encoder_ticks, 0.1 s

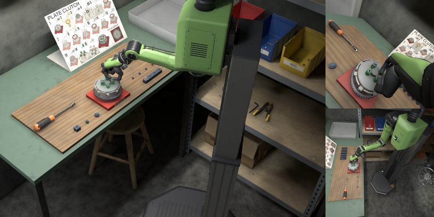R joints -5 11 105 -64 18, 458 -234 964, 0 0 -100, 97 -23 0, 5, tips 18 33 106, 19 60 107, 7 45 70, -10 41 62. Torso joints 931. Base. Camera -66 1304 2317, 13 -71 -69, -98 -21 4
1988,2170,3247,1316,2249,5,18,33,106,19,60,107,7,45,70,-10,41,62,931,0,0,2048

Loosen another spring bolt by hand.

1988,2170,3247,1316,2249,0,19,40,104,20,51,105,7,45,70,-10,41,62,931,0,0,2048
